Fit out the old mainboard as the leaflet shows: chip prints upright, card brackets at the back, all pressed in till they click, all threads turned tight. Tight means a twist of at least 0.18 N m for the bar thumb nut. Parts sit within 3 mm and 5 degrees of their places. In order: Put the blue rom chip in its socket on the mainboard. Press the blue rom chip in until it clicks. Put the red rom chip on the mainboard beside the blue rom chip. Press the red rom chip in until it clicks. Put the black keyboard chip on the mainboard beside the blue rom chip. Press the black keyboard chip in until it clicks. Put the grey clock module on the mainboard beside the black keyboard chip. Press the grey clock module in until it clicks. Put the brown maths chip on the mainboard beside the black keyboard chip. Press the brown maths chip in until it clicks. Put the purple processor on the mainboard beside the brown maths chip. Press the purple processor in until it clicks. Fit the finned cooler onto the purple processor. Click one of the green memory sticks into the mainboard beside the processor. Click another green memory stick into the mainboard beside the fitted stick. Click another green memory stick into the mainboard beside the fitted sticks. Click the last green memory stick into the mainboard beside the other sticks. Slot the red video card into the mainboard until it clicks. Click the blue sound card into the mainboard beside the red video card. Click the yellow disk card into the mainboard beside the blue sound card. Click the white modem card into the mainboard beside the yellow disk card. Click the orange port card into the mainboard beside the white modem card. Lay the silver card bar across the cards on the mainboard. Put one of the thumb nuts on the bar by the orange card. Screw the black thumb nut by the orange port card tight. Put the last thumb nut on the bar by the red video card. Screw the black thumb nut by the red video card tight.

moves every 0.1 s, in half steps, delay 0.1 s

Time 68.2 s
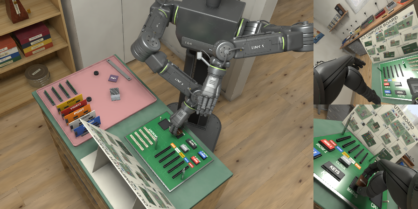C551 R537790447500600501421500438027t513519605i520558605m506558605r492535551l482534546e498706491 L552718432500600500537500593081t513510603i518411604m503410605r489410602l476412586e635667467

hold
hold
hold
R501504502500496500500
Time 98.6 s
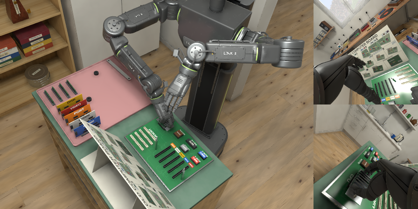C551 R523789461499600500563500423038t513513604i521564605m506564604r492536547l481535543e462717530 L524718433500600500561500579081t513510603i518411604m503410605r489410602l476412586e614667444

Rt500499500i500501500m500501500
Ri500501500
Rt500499500i500502500m500502500
Rt500499500i500502500m500502500
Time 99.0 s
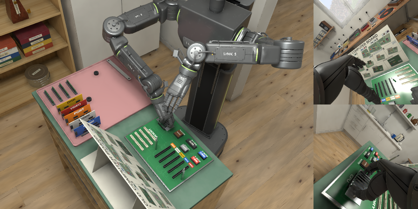C551 R523789461499600501564501423044t513510604i521566605m506566605r492536547l481535543e462717530 L524718433500600500561500579081t513510603i518411604m503410605r489410602l476412586e614667444

Rt500495499i500505500m500505500r500499501l500500501
Rt500493499i500507500m500507500r500500503
Rt500494500i500504500m500505500r500499503l500499503
Ri499501500m500501500r500497504l501498505
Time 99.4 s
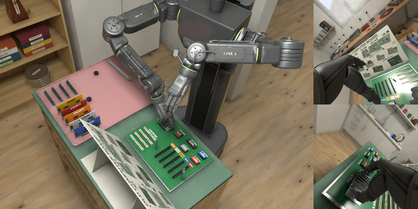C551 R523789461499600501564501423055t513504604i521572605m506572605r492535550l481535545e462717530 L524718433500600500561500579081t513510603i518411604m503410605r489410602l476412586e614667444

R501498502t500502501r500498504
R501488502
R498476504t500504500i500497500m500497500r500501503l500500502
R482460510t500509500i500491500m500492500e489468515
